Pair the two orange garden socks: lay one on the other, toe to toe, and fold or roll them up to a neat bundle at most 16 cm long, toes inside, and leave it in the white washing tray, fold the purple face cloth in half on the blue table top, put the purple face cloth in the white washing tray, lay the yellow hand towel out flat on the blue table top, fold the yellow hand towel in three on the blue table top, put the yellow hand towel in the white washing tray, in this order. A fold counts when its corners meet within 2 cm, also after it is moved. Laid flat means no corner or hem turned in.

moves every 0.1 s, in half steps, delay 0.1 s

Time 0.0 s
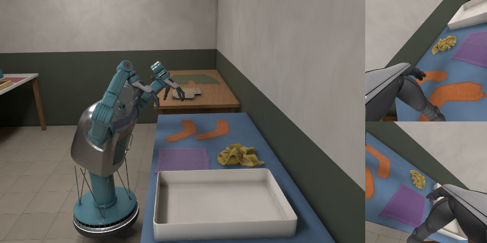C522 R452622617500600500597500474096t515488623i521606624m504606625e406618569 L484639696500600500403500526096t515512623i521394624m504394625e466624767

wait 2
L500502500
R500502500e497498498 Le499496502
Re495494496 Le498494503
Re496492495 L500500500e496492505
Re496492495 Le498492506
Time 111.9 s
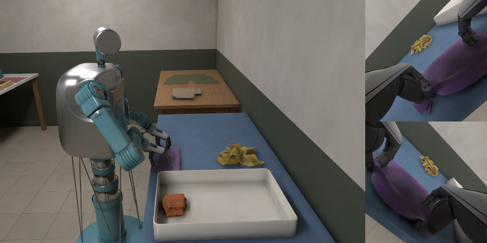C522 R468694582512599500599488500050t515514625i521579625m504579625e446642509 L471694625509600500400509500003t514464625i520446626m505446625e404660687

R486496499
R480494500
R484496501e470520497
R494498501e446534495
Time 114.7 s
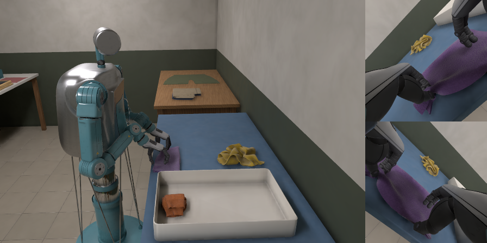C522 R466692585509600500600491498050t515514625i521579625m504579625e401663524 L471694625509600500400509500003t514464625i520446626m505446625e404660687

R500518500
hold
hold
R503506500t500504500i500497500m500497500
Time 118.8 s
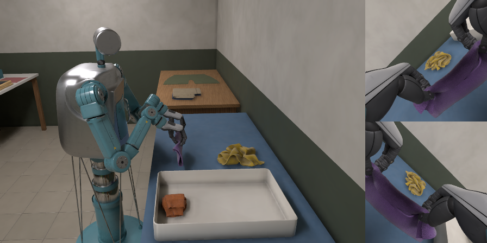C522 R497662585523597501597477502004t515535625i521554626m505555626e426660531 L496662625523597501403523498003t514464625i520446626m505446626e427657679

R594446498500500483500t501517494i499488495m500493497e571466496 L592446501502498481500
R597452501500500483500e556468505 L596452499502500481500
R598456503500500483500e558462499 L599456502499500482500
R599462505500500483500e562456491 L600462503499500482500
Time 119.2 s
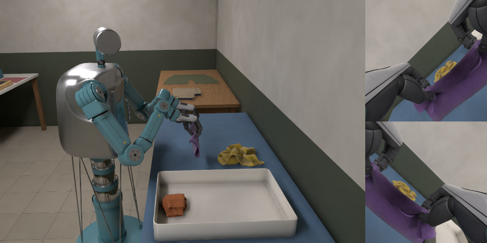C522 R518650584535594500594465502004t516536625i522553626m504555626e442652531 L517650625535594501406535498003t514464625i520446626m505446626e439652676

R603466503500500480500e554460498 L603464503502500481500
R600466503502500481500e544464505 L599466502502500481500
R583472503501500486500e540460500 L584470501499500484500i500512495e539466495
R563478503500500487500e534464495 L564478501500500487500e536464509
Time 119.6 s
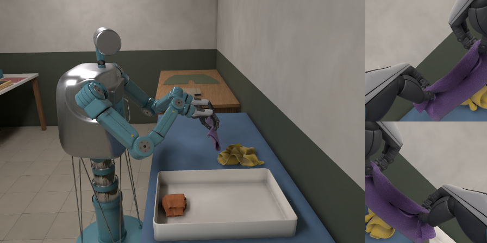C522 R540643585546589501589454502003t515536624i522553626m504555626e454643531 L539643625546589502411546498003t514464625i520446626m505446626e450645674

R536490502 L536488502e523476512
L512496501
hold
R497500500501500498500
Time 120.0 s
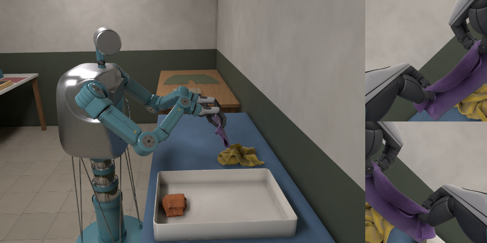C522 R546640585549587501587451502003t515536624i522553626m504555626e459638531 L545640626550587501413550498003t515464625i521446626m505445626e455640675

R500500500
hold
hold
B500498500
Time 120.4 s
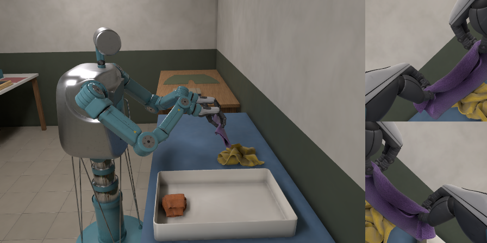C522 R546640585550587501587450502003t515536624i522553626m504555626e459639531 L545640626550587502414550498003t515464625i521446626m505445626e455640675

B501492500
B503482500
B504472500
B505464500
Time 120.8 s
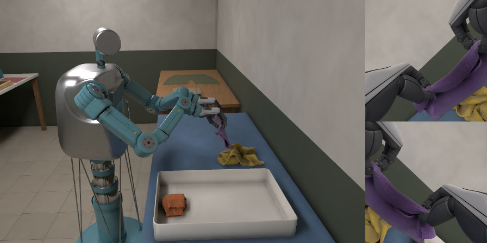C522 R547640580550587501587450502003t515536624i522553626m504555626e459639527 L546640621550587501414550498003t515464625i521446626m505445626e455640671

B507457501
B508450501
B508444501
B509439501
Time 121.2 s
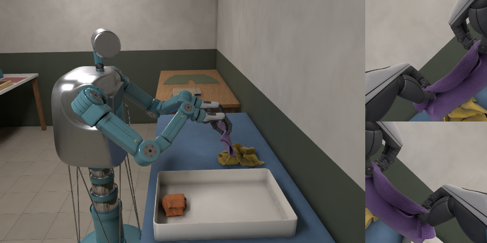C522 R551640561550587501587450502003t515536624i522553626m504555626e463639509 L550640601550587501413550498003t515464625i521446626m505445626e458640653

B510436501
B510434500
B510433500
B510434501
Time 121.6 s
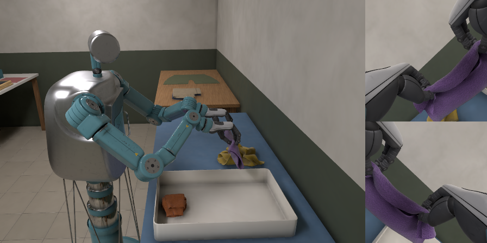C522 R556640532550587501587450502003t515536624i522553626m504555626e467639481 L554640572550587502413550498003t515464625i521446626m505445626e463640625

B509436501
B509438501
B509442501
B508448500
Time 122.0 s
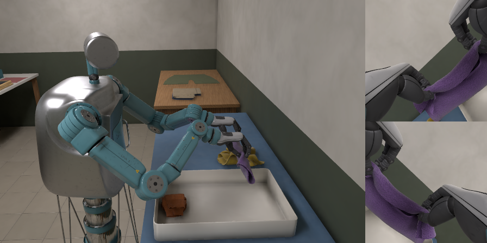C522 R560640504550587502587450502003t515536624i522553626m504555626e472639452 L559640545550587502414550497003t515464625i521446626m505445626e468640596

B507455500
B505463500
B504471501
B503479501
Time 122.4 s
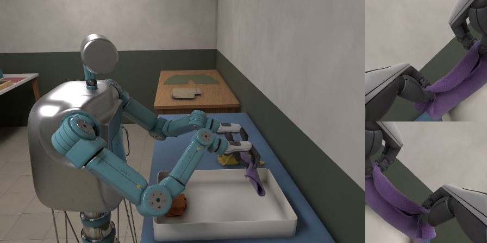C522 R564640485550587502587450502003t515536624i522553626m504555626e476639432 L562640526550587502413550497003t515464625i521446626m505445626e471640576

B502488500
hold
hold
B500500500
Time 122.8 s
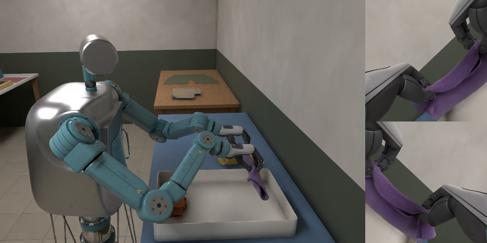C522 R564640481550587502587450502003t515536624i522553626m504555626e477639426 L563640521550587502413550497003t515464625i521446626m505445626e472640570

hold
hold
hold
hold
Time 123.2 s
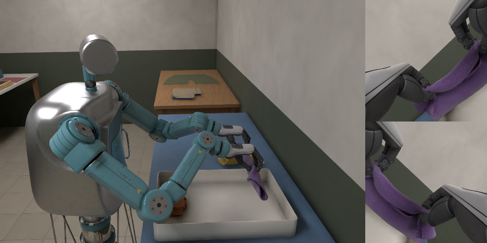C522 R564640481550587502587450502003t515536624i522553626m504555626e477639426 L563640521550587502413550497003t515464625i521446626m505445626e472640570

hold
hold
R510524497500500503500 L510524497500500503500
R518548496499500504500 L521550496499500504500
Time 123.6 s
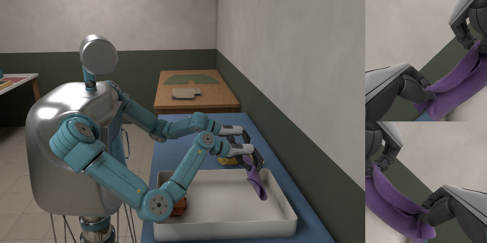C522 R565641481550587502587450502003t515536624i522553626m504555626e477639426 L563641521550587502413550497003t515464625i521446626m505445626e472640570

R525570494500502507500 L528570493498502506500
R522582494500502507500 L525580494498502509500
R509586494500500510500 L510586497500502510500
R491584496499500512500 L492584497499500512500
